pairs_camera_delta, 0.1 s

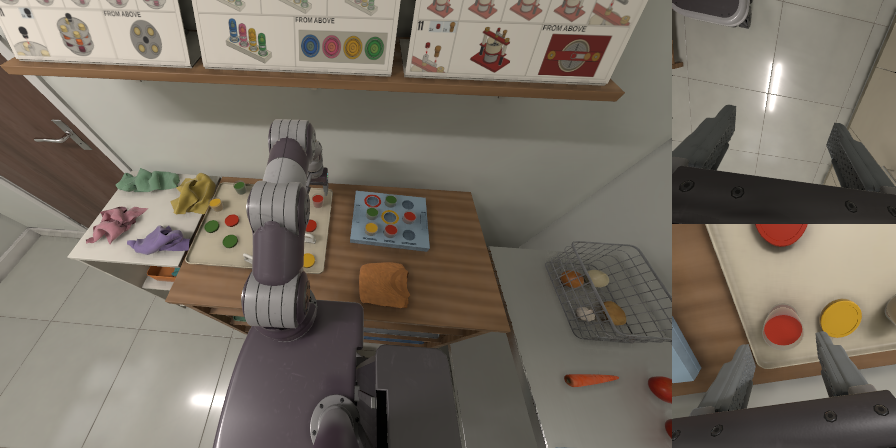R -77 -133 969, 1 45 89, -100 -7 5, 64. L -411 749 289, 0 54 84, -7 84 -54, 94. Base. Head -86 57. Camera 840, 0 -54 -84

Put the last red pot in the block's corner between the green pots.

R: position x=-3 y=+1 z=+2 rotation rx=-0.1 ry=-0.6 rz=-0.4 | L: position x=+0 y=+0 z=+0 rotation rx=+0.0 ry=-0.1 rz=+0.0 | base forward=+0 left=+0 turn_left=+0.0 | head pan=+0.1 tilt=+0.0
